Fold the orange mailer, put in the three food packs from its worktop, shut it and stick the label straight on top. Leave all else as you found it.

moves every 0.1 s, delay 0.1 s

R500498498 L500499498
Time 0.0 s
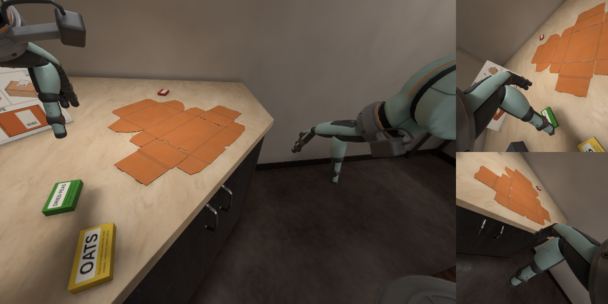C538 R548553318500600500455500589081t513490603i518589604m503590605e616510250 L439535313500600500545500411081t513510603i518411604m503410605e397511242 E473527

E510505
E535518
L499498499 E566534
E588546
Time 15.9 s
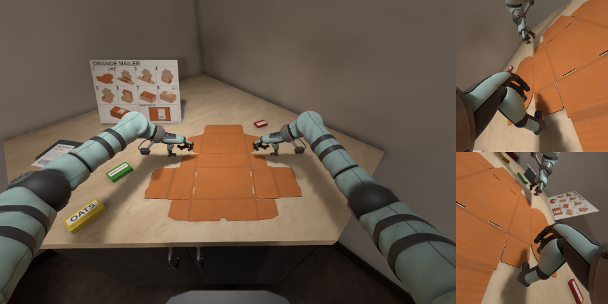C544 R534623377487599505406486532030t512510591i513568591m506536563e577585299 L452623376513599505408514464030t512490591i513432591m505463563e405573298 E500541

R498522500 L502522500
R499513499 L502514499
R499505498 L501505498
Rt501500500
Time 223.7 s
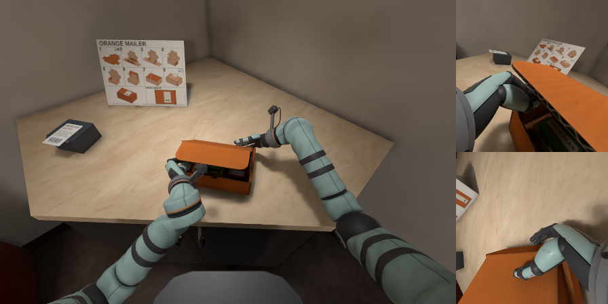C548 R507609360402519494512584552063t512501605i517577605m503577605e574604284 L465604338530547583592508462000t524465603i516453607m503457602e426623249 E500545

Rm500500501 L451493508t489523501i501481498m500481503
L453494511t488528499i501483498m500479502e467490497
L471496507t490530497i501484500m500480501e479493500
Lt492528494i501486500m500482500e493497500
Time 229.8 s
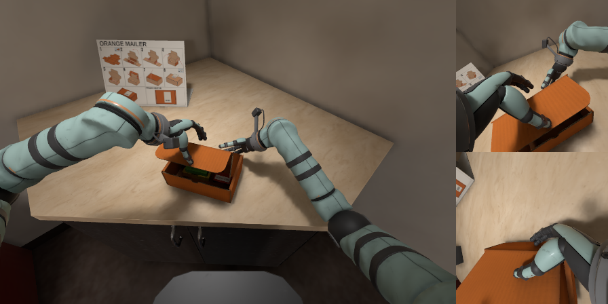C548 R495609354402520493515587547063t512501605i517577605m504577605e570604285 L478582329532595499471509405068t512501605i518420605m503421605e389566289 E500545

R500499498503500499500 L498519489502500499500
L499516493506500498500
L499513495510500497500
L500512496513500496500t500498500
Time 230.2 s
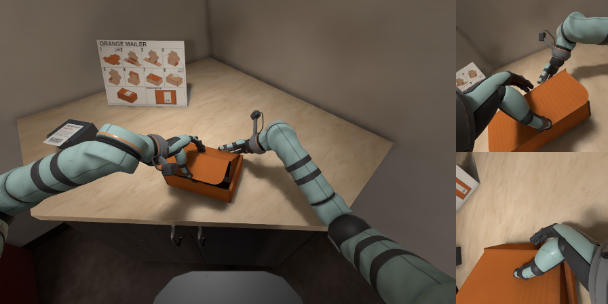C548 R494609354403522494516584552063t512501605i517577605m504577605e570606284 L476590325534594507471517406070t513503604i518420605m503420605e386574283 E500545

R501498499 L501512499513500496500
L503511506t500497500
L505510513498500501500t500497501
Rm500500501 L506508518490500503500t499496501m500503501
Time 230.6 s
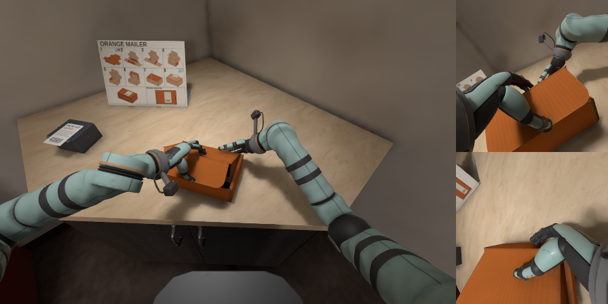C548 R495609354403522494516584552063t512501605i517577605m504578605e570606284 L477595327538590519472531409072t513503604i518420605m504418605e386584276 E500545

L507506520485500505500
Rm499499501 L507503519484500506500t499494501m500503501
L506502515485500505500
L503500508490500503500t499493501m500503500
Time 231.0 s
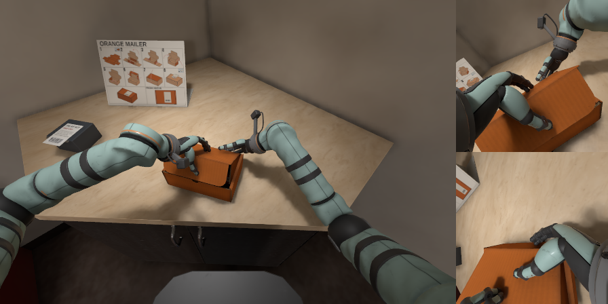C548 R494609354403522494516584552063t512501605i517577605m504578606e570606284 L479598334532595499470509405072t513505604i518420605m504419605e390579285 E500545

Lt499492501
Lt499491501m499504500
Rm499498499 Lt500490501
L501500501499499500500t500490501
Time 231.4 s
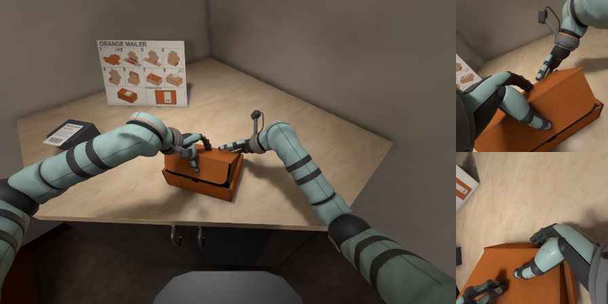C548 R494609354403522494516584552063t512501605i517577605m504578606e570606284 L480598336530595493470503405072t513504604i518420605m504419605e392576289 E500545

L502501505494499502500t500490501
L503503508489500504500t500490501m498505500
Rm499497500 L503505507492500503500t500489501m498505501
L501507502498499500500
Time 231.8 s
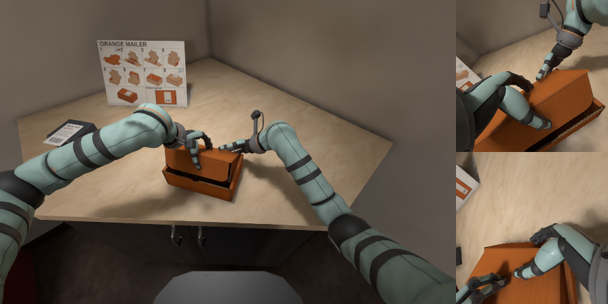C548 R494609354403522494516584552064t512501605i517577605m504578605e570606284 L480598338527595485471493405071t512503604i518420605m504419604e395573293 E500545

Rm499497500 L499511496505499498500t500489502m498505502
Rm499497500 L497514491510500497500t500489502m498506502
Rm499496500 L497517488512500496500t501488501
L497517488511500496500
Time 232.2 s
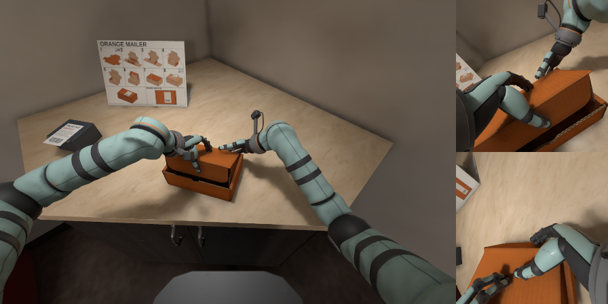C548 R494609354403522494516584552064t512501605i517577605m504578605e570606284 L480601336531595497471507405070t512501605i518420605m504417605e393578289 E500545

Rm498496500 L498512491506500498500t501493501i500505501m499505501
R500499499500500500500 Lt501496501i500506501
Lm499507500
hold
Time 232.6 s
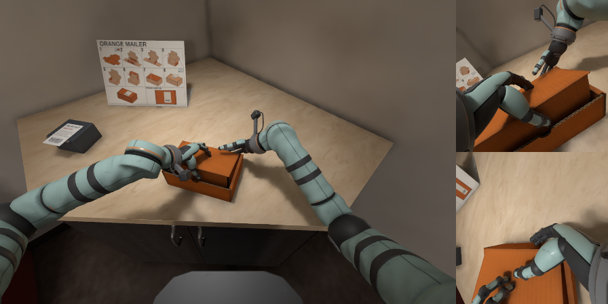C548 R494609354403522494516584552063t512501605i517577605m503577605e570606284 L479605334534594507471517406070t512501605i518422606m504413605e390585281 E500545

Rm499497500 Lt501493500i500505500
Lt501491501i500506501
L499502498496500501500t501492501
L497504496489500503500t501497501i500501501m499504501
L496506495483500506500t500506499i500493499m499500501
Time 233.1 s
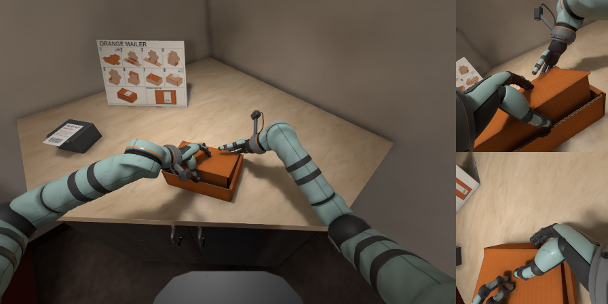C548 R494609354403522494516584552063t512501605i517577605m503577605e570606284 L479605334534594505471515405070t512500605i518422606m505413604e390584281 E500545

L497505495480500507500t500509498i499491499m498499501
Rm500497500 L498502496482500505500t500509498i500490498
L499500498490500503500i500495499m497502502
R503497499 L499501498m497504502
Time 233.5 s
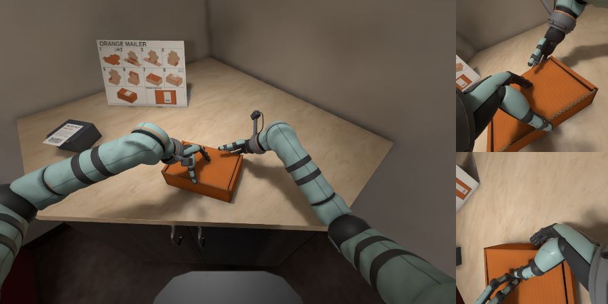C548 R494609354403522494516584552062t512501605i517577605m503575605e570606284 L477606331527594480471488405081t512510603i518411604m506407604e392576288 E500545

R510493502m500499500 Lm496505502
R517490505m500501500e507496503 Lm496506502
R522489504m500502500 L500502499498499500500m496507502
R527487500 Lt500499500m495508502
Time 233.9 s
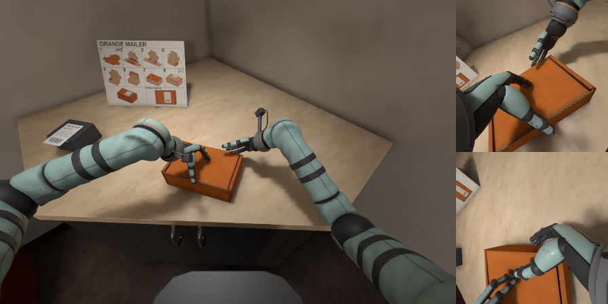C548 R498607355403522494516584552062t512501605i517577605m503575605e572605285 L477606332526594480470488405081t512511603i518411604m506406604e392576289 E500545

R533484494m501502500 Lm495509502
R538481489
R539481487m500501500e529495491 Lm495509502
R534483489e524495492 Lm495510502
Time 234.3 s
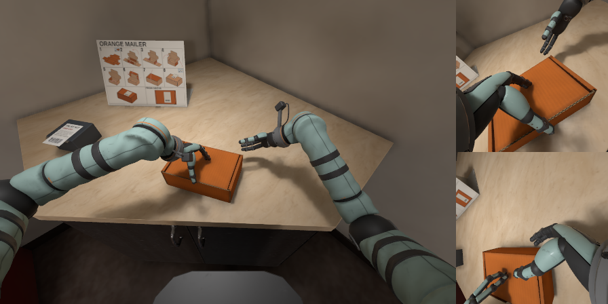C548 R513601353403522495516584552063t512501605i517577605m504577605e583603282 L477606332526594480471488405081t512510603i518411604m505408605e392576288 E500545

R518490494
R504496498 Lm496510502
Lm496510502
hold
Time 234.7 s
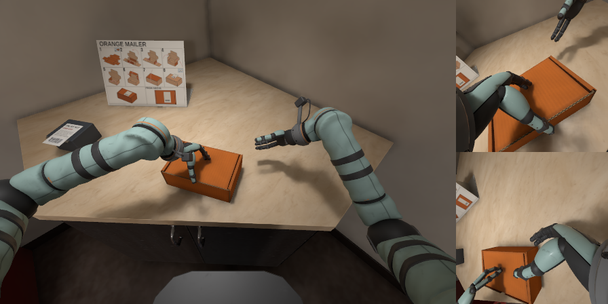C548 R522596350403522494516584552063t512501605i517577605m503577605e589601280 L477606332526594480471488405081t512510603i518411604m503409605e391576289 E500545

Lm497510502
Lm497509502
R499499499
R498499499
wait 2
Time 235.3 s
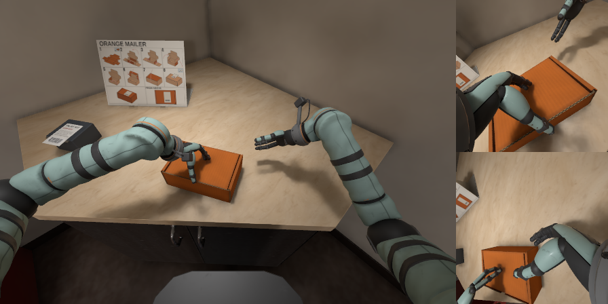C548 R522597350403522494516584552063t512501605i517577605m503577605e589601280 L477606332526594480471488405081t512510603i518411604m503410605e392576288 E500545

hold
Lm498509502
hold
hold
hold
L499504497
hold
hold
hold
hold
Lm498509501
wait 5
Lm498507502
hold
hold
hold
hold
Lm498506502
hold
hold
hold
L500494498t500498501i500503501m499509501e502498503
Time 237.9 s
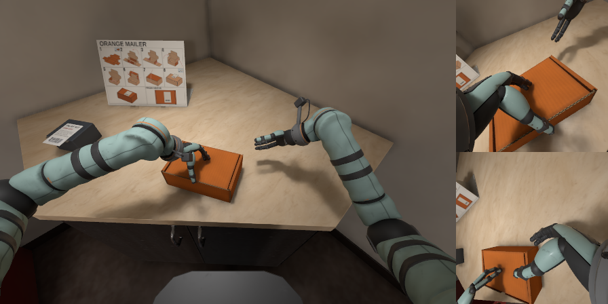C548 R522596350403522494516584552063t512501605i517577605m503577605e589601280 L477606332526594480471488405081t512510603i518411604m503411606e392576288 E500545

L500484498e502491506
L500476499m500502500e501485507
L500475498m501496499e500484507
L500484498m501495499e501491505
